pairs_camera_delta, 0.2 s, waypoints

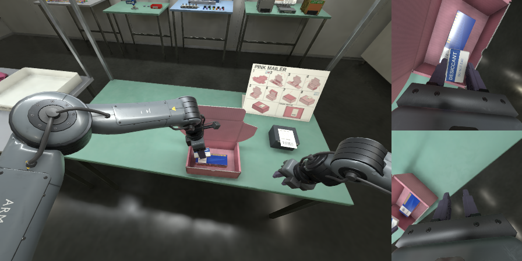R 333 185 576, -4 41 91, 74 63 -25, 30. L 28 94 671, 22 64 74, 12 73 -67, 44. Base. Head 8 52. Camera 711, 0 -61 -79

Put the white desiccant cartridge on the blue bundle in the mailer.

R: position x=+0 y=+0 z=+0 rotation rx=+0.0 ry=-0.1 rz=+0.0 | L: position x=+41 y=+3 z=+15 rotation rx=+3.5 ry=+8.0 rz=+6.6 grip=-4 | base forward=+0 left=+0 turn_left=+0.0
